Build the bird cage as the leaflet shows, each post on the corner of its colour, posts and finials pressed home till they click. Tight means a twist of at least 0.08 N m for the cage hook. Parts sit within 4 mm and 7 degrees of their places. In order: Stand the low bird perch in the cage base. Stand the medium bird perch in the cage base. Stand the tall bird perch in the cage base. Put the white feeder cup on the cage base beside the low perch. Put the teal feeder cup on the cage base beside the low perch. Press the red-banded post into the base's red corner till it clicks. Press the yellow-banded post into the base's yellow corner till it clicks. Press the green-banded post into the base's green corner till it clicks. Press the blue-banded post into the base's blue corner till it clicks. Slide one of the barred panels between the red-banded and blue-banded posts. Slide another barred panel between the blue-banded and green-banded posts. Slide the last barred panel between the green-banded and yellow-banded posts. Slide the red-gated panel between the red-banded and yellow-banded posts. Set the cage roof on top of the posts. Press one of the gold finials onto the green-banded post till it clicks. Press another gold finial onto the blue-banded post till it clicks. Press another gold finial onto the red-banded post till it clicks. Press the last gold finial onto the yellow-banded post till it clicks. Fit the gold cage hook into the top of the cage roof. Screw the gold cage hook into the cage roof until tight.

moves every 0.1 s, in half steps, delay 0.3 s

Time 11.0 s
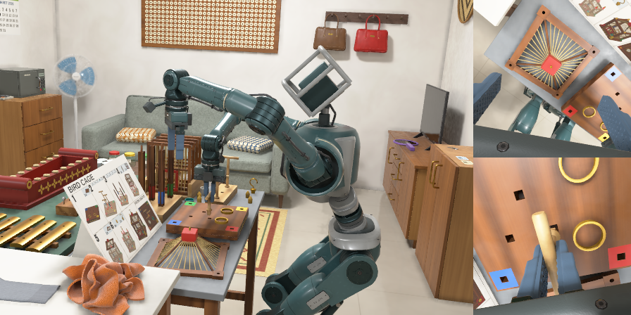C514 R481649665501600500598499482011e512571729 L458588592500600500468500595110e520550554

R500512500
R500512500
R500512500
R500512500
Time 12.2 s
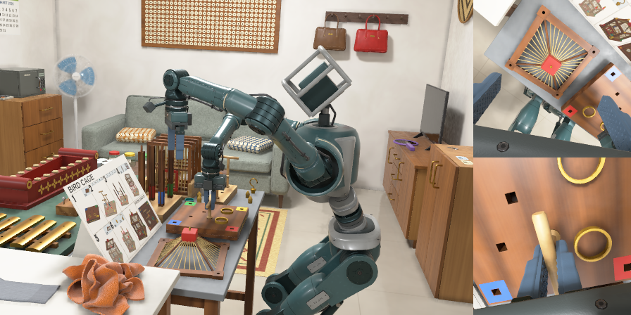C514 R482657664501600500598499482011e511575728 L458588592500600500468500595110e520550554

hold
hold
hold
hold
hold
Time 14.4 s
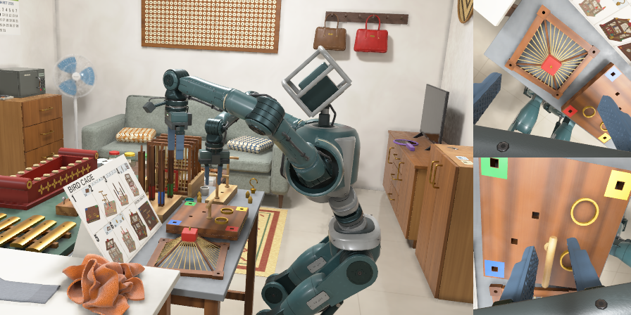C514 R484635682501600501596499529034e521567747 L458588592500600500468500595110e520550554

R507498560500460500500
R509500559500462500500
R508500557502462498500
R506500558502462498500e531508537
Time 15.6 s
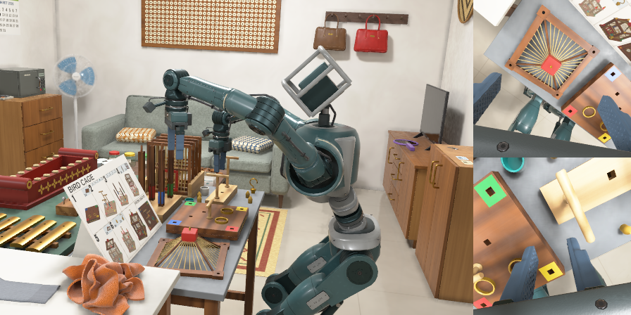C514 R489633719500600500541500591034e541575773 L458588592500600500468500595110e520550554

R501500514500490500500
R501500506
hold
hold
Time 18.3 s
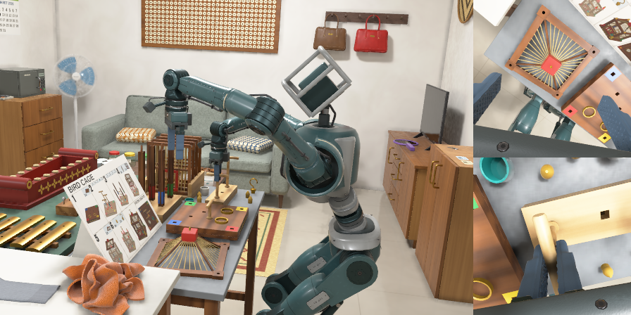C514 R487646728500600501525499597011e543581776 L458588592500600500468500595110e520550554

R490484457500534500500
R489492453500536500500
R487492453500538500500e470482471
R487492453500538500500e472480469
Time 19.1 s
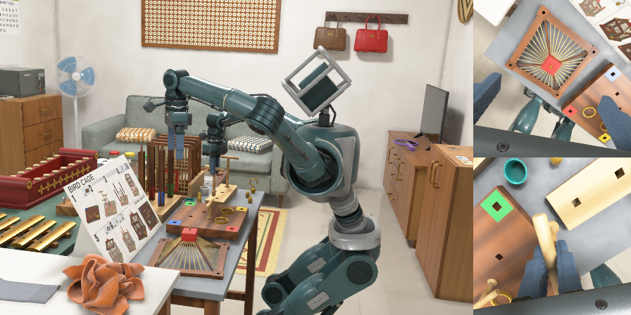C514 R483636712501600501564499577011e532574766 L458588592500600500468500595110e520551554

R490492455500538502500
R490492455500538500500
R490492455500536500500
R487492453500538500500
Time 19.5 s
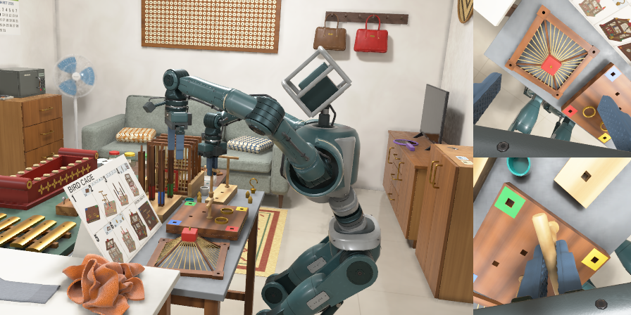C514 R480635702500600501582500557011e527571758 L458588592500600500468500595110e520551554

R487492453498538500500e480482459
R490494455498538500500e483482460
R490496457500538502500e483488462
R492502465500536502500e484496466
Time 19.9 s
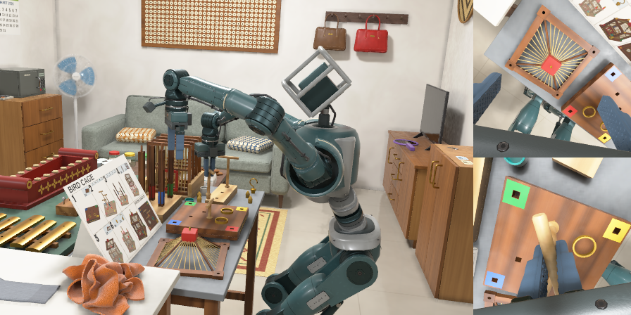C514 R478633692501600501595499532011e522568750 L458588592500600500468500595110e520550554

R493510471500536500500e487498472
R494520481500534500500
R498526488500530500500
R499526494498524500500
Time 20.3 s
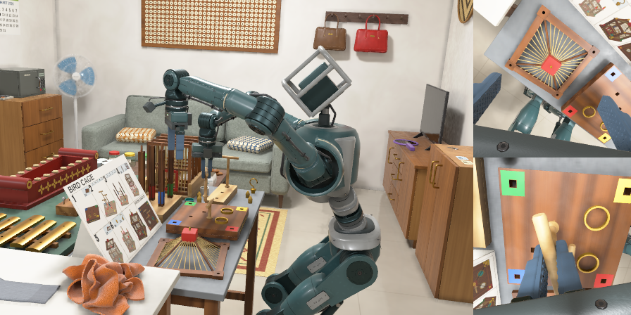C514 R476633683500600501600500502011e519567743 L458588592500600500468500595110e520551554

R500518498498516500500
R500510500500508500500
hold
hold
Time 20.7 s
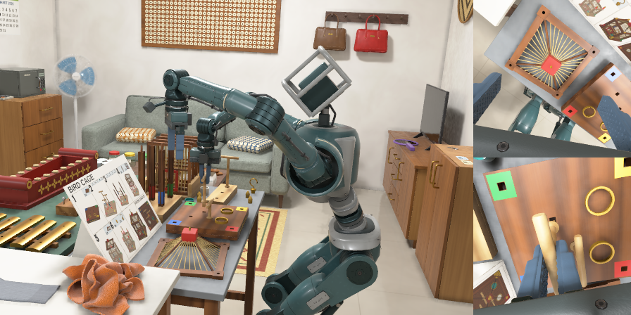C514 R476638681500600500599500485011e518568741 L458588592500600500468500595110e520550554

hold
R500502500
R500508500
R502512500
R502512500500502500500
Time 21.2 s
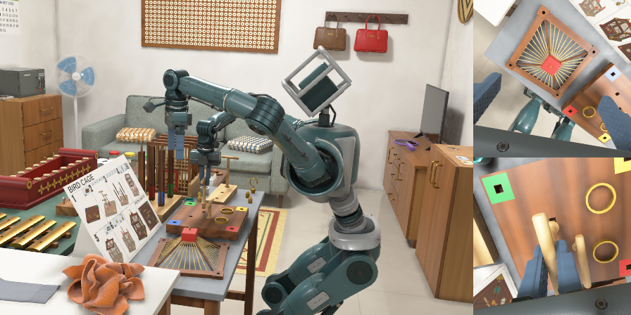C514 R476639681500600500598500483011e517568741 L458588592500600500468500595110e520550554

R500510500
R500512500500500500500
R500512500
R500512500
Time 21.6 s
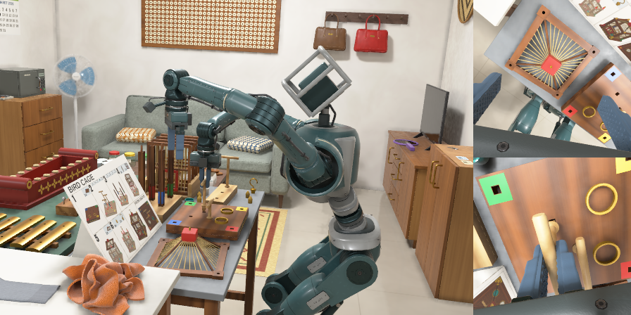C514 R476641681500600500598500482011e517569741 L458588592500600500468500595110e520550554

R500512500
R500512500
R500512500
R500510500
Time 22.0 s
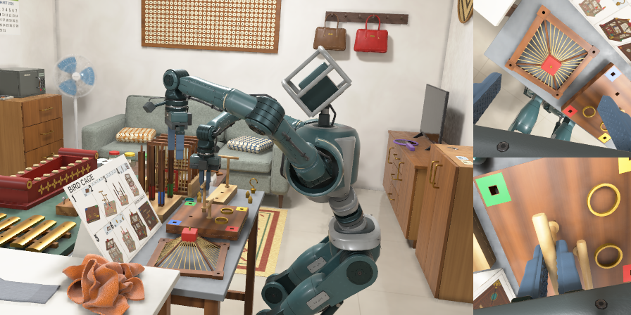C514 R476644681500600500598500482011e516570741 L458588592500600500468500595110e520550554

R500510500
R500512500
hold
hold
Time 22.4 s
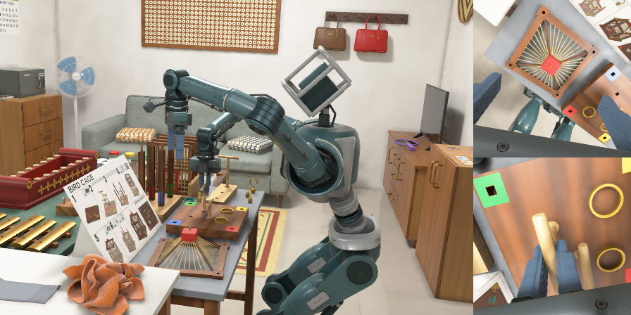C514 R476646681500600500598500482011e516572741 L458588592500600500468500595110e520550554

hold
R500504500500500500523
hold
hold
hold
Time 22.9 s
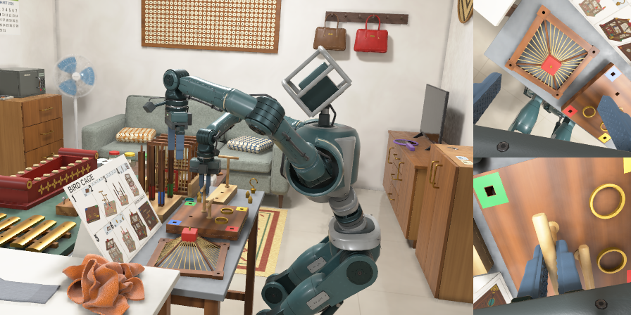C514 R476647681500600500598500482016e516572741 L458588592500600500468500595110e520550554

hold
hold
R500490500
R500472500
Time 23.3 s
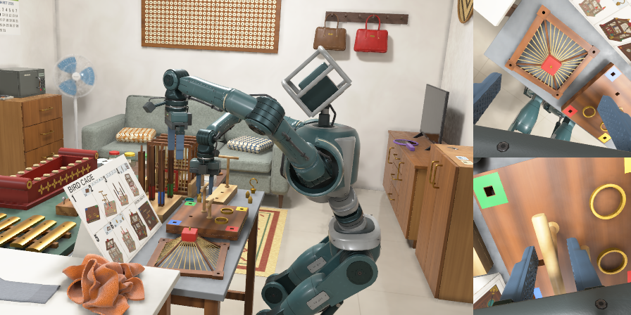C514 R476647681500600500598500482034e516572741 L458588592500600500468500595110e520550554

R501454506500498500500
R504440513500494500500
R509440529500484500500
R513450550500472500500
R518462566500464500500e538486554 L500500500
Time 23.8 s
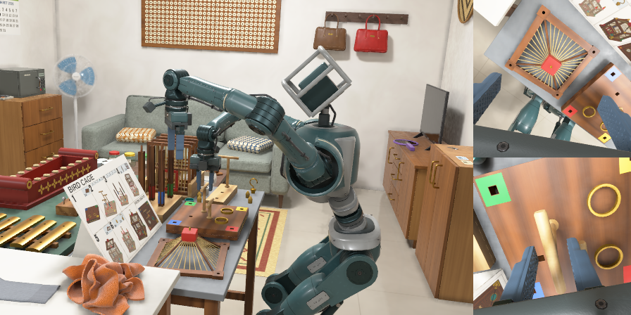C514 R476638683500600500599500484034e518569743 L458588592500600500468500595110e520550554

R520466574500462500500
R521468573502462498500
R521472573502462498500
R521478573500462500500
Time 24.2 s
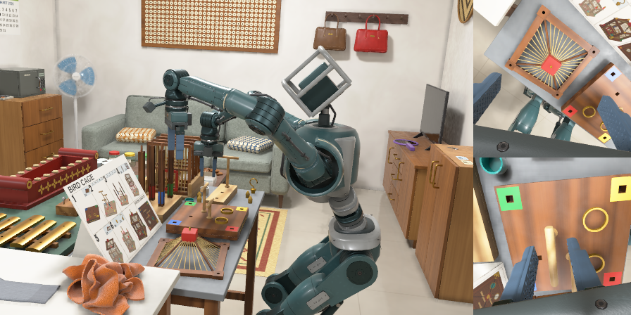C514 R479630693500600500600500504034e526566754 L458588592500600500468500595110e520550554

R522482575500462500500
R523488579500460500500
R523494579502460498500e551514548
R523498579502462498500e553514543
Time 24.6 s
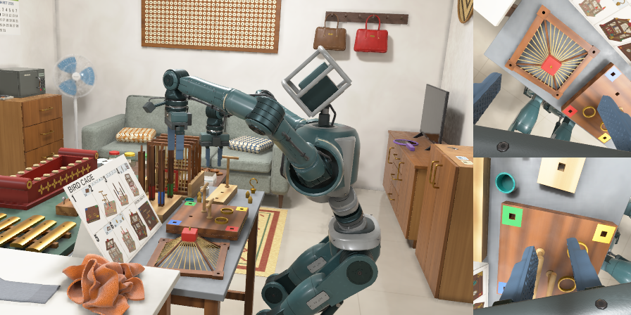C514 R484625709500600500595500532034e536568766 L458588592500600500468500595110e520550554

R523500579500462500500e552518539
R523500579500462500500
R523500579500460500500
R521500580502460500500
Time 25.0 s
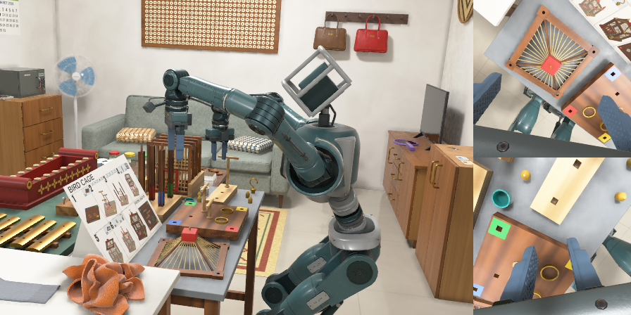C514 R489623726500600500582500557034e547571775 L458588592500600500468500595110e520550554

R521500580502462500500
R523500581502462500500
R523500581500460500500
R522500577500462500500
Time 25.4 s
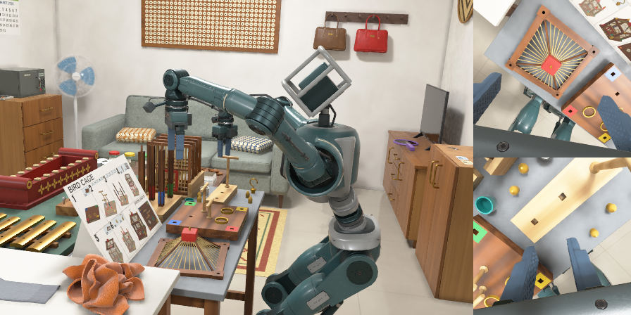C514 R494623745500600501560500580034e558577782 L458588592500600500468500595110e520550554

R521500573502464500500e541516513
R517500562502468500500e532508508
R513498547500476500500
R507500527500486498500
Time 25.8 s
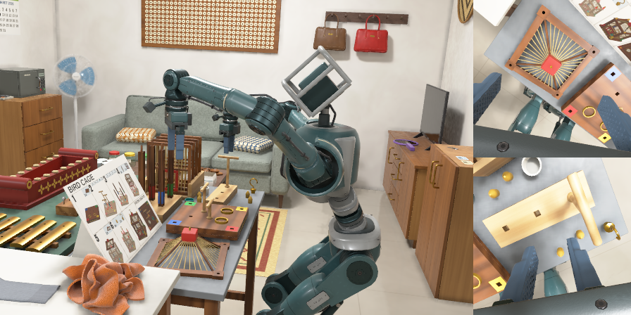C514 R499623762500600500536500593034e568582786 L458588592500600500468500595110e520550554

R502500512
R501500504
R500500500
hold
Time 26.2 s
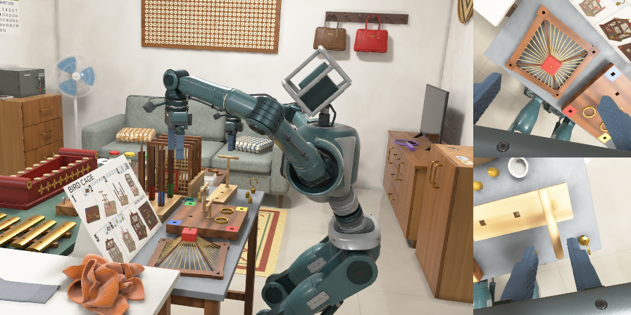C514 R501623768501600500524500597034e571583787 L458588592500600500468500595110e520550554

R498506500
R492516501
R488528502500500502500
R486538503
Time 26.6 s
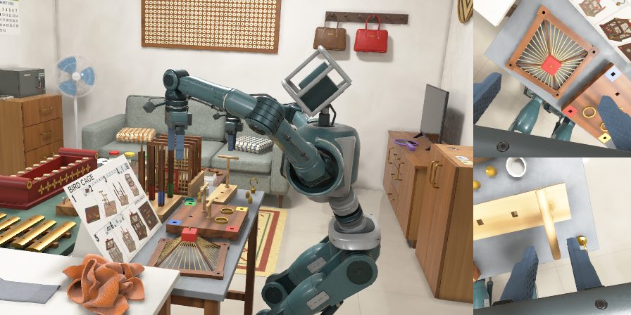C514 R501624769501600500524499597034e571583787 L458588592500600500468500595110e520550554

R489544504
R491542504
R494536501
R498532500
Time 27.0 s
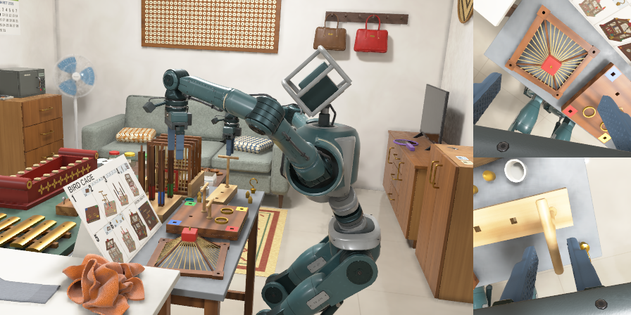C514 R498631769500600500524499597034e570585787 L458588592500600500468500595110e520550554

R500524500
R500512500
hold
hold
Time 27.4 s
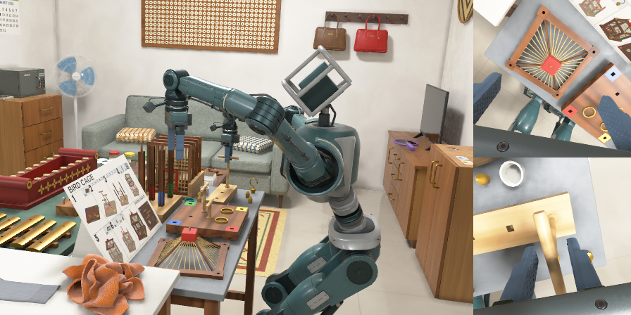C514 R498638769500600501524499597034e570586787 L458588592500600500468500595110e520550554

R500500500500500500466
hold
hold
hold
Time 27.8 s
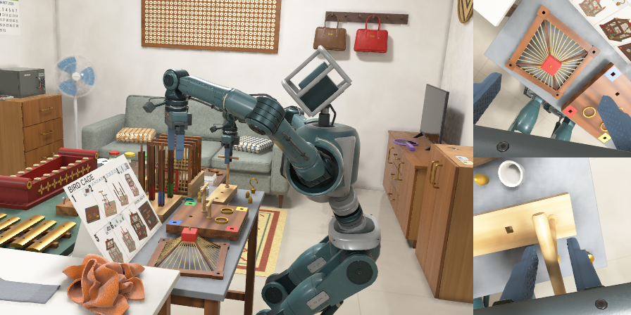C514 R498638769500600501524499597028e570587788 L458588592500600500468500595110e520550554

hold
hold
R500498500
R500482500
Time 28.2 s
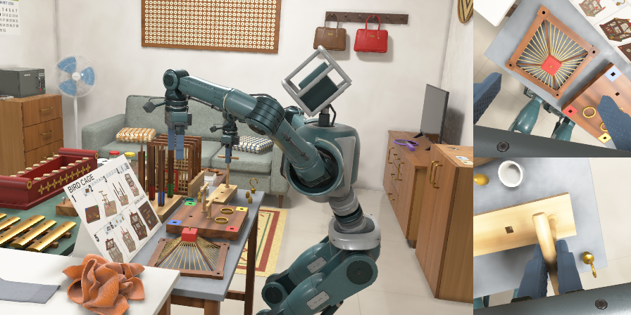C514 R498638769500600501524499597011e570587788 L458588592500600500468500595110e520550554

R500462500
R500438498500508500500
R497422494502516500500e491472494
R482432471500526500500e471464487
R465460443500534500500
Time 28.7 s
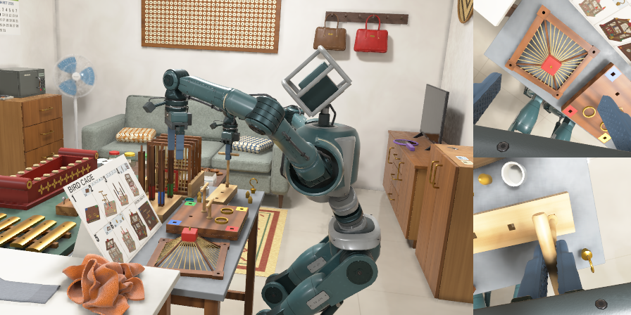C514 R498631769500600500526500596011e570585787 L458588592500600500468500595110e520550554

R451484421500538500500
R445496412500538500500
R444500406500538500500
R444502404500538500500e425470455
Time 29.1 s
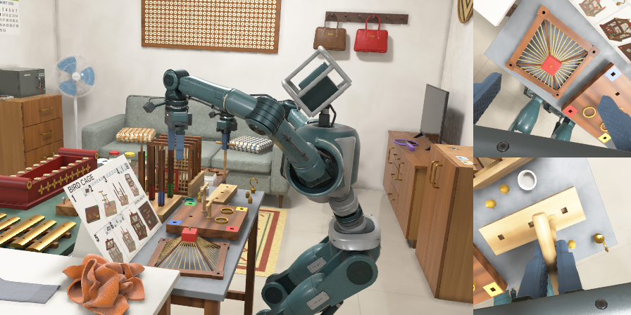C514 R491621759500600501547499588011e560578783 L458588592500600500468500595110e520550554

R444500406498538502500e428472450
R446500406498538502500e429476446
R452502405500538500500e435482443
R458502402500538500500e436482437
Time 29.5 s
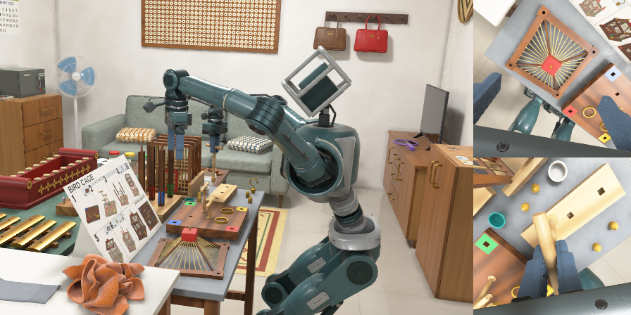C514 R479621739501600501570499571011e544572774 L458588592500600500468500595110e520550554

R468500400500538502500
R473500397500538502500
R481500394498538502500
R487500393498538500500
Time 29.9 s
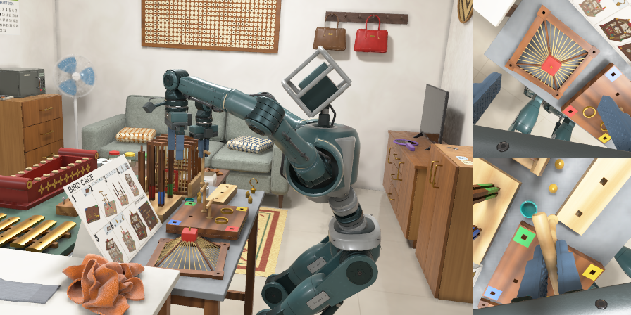C514 R470621718501600502587499549011e530568761 L458588592500600500468500595110e520550554

R490500392500538500500e462486426
R490500392500536500500e465484419
R490500390500538502500
R491502394498538502500
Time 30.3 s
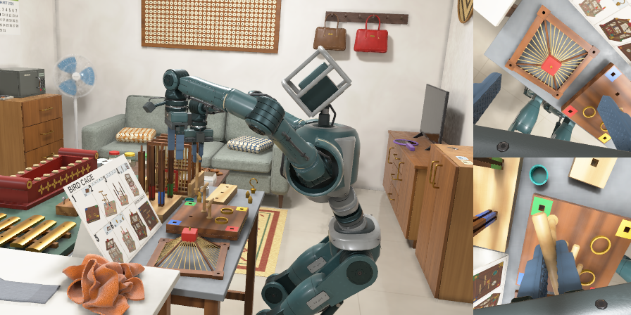C514 R466621695501600501597499523011e521566745 L458588592500600500468500595110e520550554

R492514412498536502500
R494526432498532500500
R497534462500524500500
R499534484500518500500
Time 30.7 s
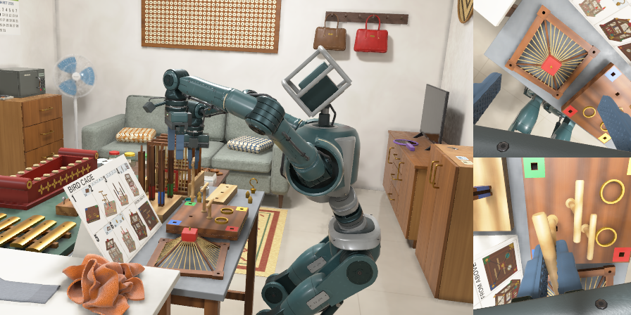C514 R464623672501600501600500493011e514565728 L458588592500600500468500595110e520550554

R500524498
hold
hold
hold
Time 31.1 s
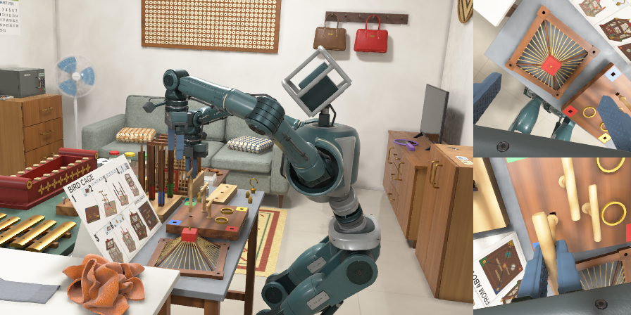C514 R464629668501600501598499482011e512567724 L458588592500600500468500595110e520550554

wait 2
R500504498
R502508498
R502512498
R502512500
R500512500
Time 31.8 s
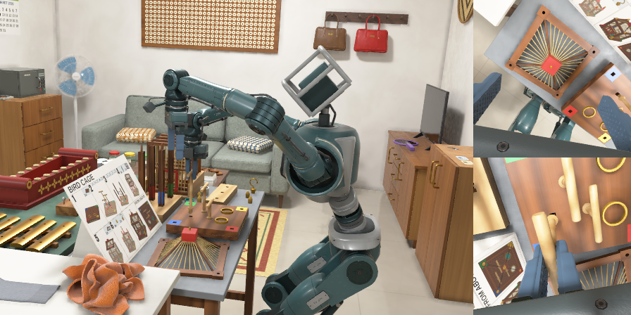C514 R464629668501600501598499483011e512568724 L458588592500600500468500595110e520550554

R500512500
R500512500
R500512500
R500512500
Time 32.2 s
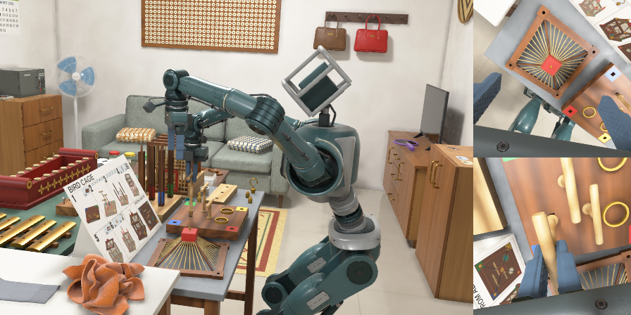C514 R464632668501600501598499483011e512569724 L458588592500600500468500595110e520550554

R500510500
R500510500
R500510500
R500512500
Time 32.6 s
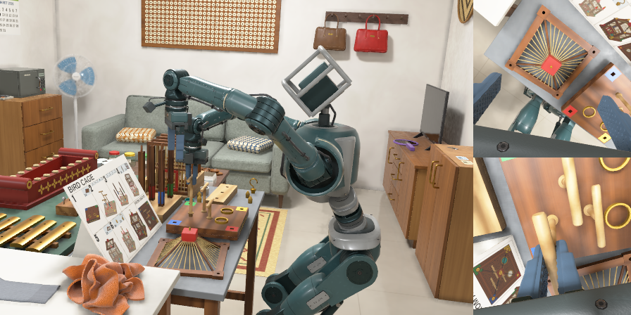C514 R464634668501600501598499483011e511570724 L458588592500600500468500595110e520550554

R500508500
hold
hold
R500502500500500500540
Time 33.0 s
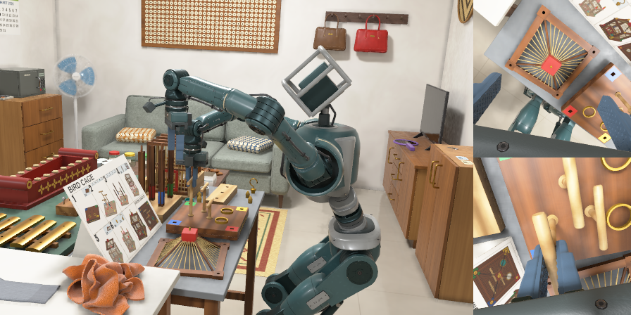C514 R464637668501600501598499483011e511571724 L458588592500600500468500595110e520550554

R500502500500500500540
R500502500500500500540
R500500500500500500539
hold
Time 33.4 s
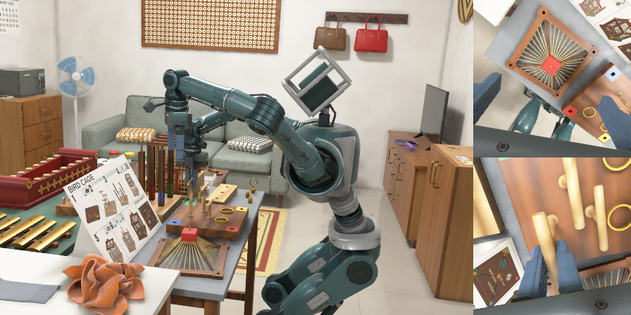C514 R464637668501600501598499483021e511571724 L458588592500600500468500595110e520550554

hold
hold
hold
R500494500
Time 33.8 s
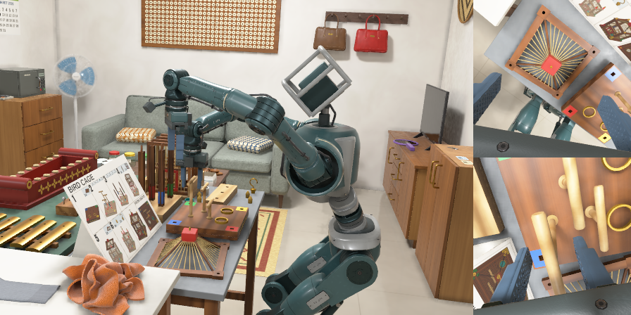C514 R464637668501600501598499483057e511571724 L458588592500600500468500595110e520550554

R500478500
R501462504
R503454518500496502500e512472510
R505458538502490502500e517472525
